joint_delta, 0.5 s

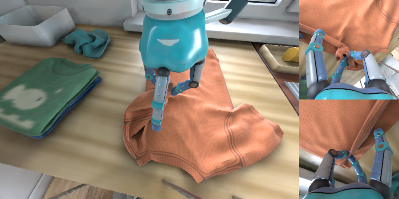R joints 69 19 -66 74 68 -87 -7, 487 -48 37, 0 0 -100, 31 95 0, 0, tips 0 -8 121, 76 0 121, 0 5 118, -83 0 119. L joints 86 18 -88 111 -103 72 1, 279 -38 77, -2 -12 -99, -35 -93 12, 0, tips 0 8 120, 75 0 122, 0 -4 118, -75 0 122. Torso joints 401. Base. Head 0 56. Camera 148 0 240, 56 0 -83, 0 -100 0

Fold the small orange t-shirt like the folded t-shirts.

R487514497514495506498499t500512492i500500500m500485490r499500499 L477443483436474477495501t500488493i500500500m500515490r500500500 B500500500
